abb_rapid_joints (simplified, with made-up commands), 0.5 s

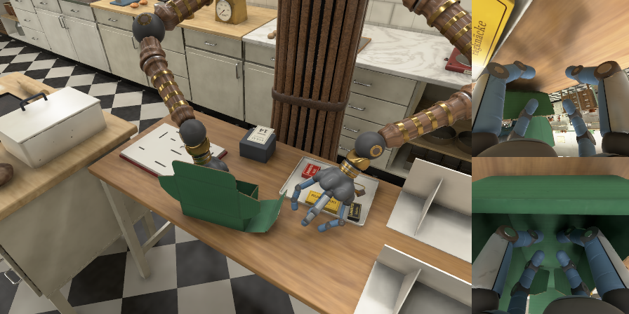R joints 37 74 -117 86 82 -48 -87, 687 -109 26, 4 27 -96, -75 64 15, 40, tips 0 -31 179, 29 0 178, 0 29 179, -29 0 179. L joints 67 67 -122 108 41 -33 -33, 659 195 64, 47 -41 -78, 22 91 -34, 80, tips 0 50 179, 49 0 179, 0 -50 179, -50 0 179. Torso joints 517. Base. Camera 1333 276 863, -69 -33 -65, -41 91 -3
T_ROB_R: MoveAbsJ [37.0,73.5,-117.3,85.7,82.3,-48.3,-86.6], v10, fine, tool0;
T_ROB_R: g_MoveTo 40.4;
T_ROB_R: Set_thumb [0.0,-30.6,178.7];
T_ROB_R: Set_index [28.7,-0.3,178.0];
T_ROB_R: Set_middle [0.2,29.5,178.7];
T_ROB_R: Set_ring [-29.4,-0.2,178.7];
T_ROB_L: MoveAbsJ [66.5,67.2,-122.0,108.0,40.9,-32.8,-33.2], v10, fine, tool0;
T_ROB_L: g_MoveTo 79.9;
T_ROB_L: Set_thumb [0.0,49.9,178.6];
T_ROB_L: Set_index [49.2,-0.3,178.6];
T_ROB_L: Set_middle [-0.1,-49.6,178.8];
T_ROB_L: Set_ring [-49.6,0.0,178.8];
Set_torso [516.8];
Set_base [0.0,0.0,0.0];

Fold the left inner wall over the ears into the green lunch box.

T_ROB_R: MoveAbsJ [37.2,72.7,-117.5,84.9,82.6,-47.8,-87.7], v10, fine, tool0;
T_ROB_R: g_MoveTo 46.9;
T_ROB_R: Set_thumb [0.0,-36.6,181.7];
T_ROB_R: Set_index [54.7,0.7,186.1];
T_ROB_R: Set_middle [0.2,29.9,178.8];
T_ROB_R: Set_ring [-29.7,-0.2,178.8];
T_ROB_L: MoveAbsJ [65.9,63.1,-120.4,108.1,37.3,-35.0,-30.7], v80, fine, tool0;
T_ROB_L: Set_thumb [0.0,50.4,178.9];
T_ROB_L: Set_index [49.4,-0.2,178.6];
T_ROB_L: Set_middle [-0.1,-50.1,179.0];
T_ROB_L: Set_ring [-50.1,0.0,179.0];
Set_base [0.0,0.1,0.0];
